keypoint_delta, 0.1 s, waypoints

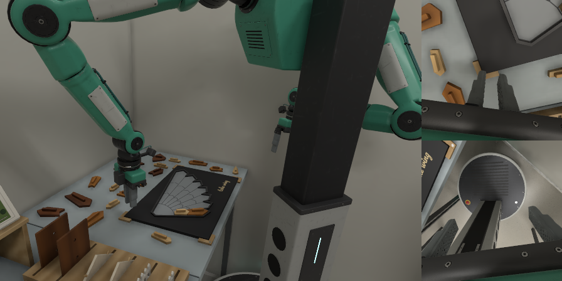R 321 382 995, -13 99 -8, 86 16 48, 110. L -223 496 746, 0 100 0, 71 0 -70, 19. Base. Camera 561, 2 34 94, 100 -7 0

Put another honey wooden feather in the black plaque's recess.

R500500500 L409500490505501509491500488 B500500500
